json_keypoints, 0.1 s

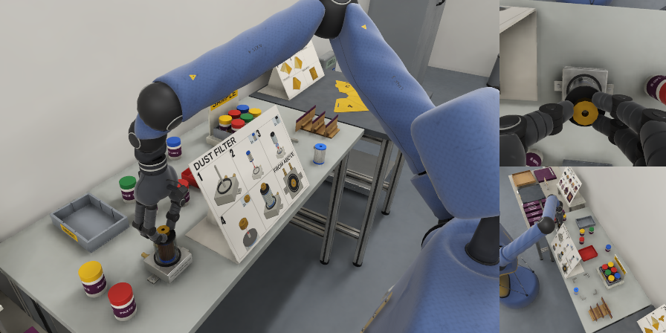R 653 144 134, -1 0 -100, -17 98 0, 21, tips 0 -22 176, 15 21 177, -15 22 178. Base. Camera 46 486 774, 56 -60 -56, -73 -69 1
{"arm": {"points": [653.5, 143.8, 254.0, 656.1, 123.9, 133.9, 649.0, 163.8, 134.0], "thumb": [0.0, -21.7, 176.1], "index": [15.2, 20.5, 177.1], "middle": [-15.2, 22.2, 177.5]}, "base": [0.0, 0.0, 0.000]}

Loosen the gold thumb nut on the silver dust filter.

{"arm": {"points": [655.2, 144.1, 254.8, 660.9, 133.8, 134.7, 647.3, 155.9, 134.9], "thumb": [0.0, -5.7, 169.9], "index": [15.2, 10.6, 173.9], "middle": [-15.2, 10.9, 174.1]}, "base": [-0.2, 0.0, 0.000]}
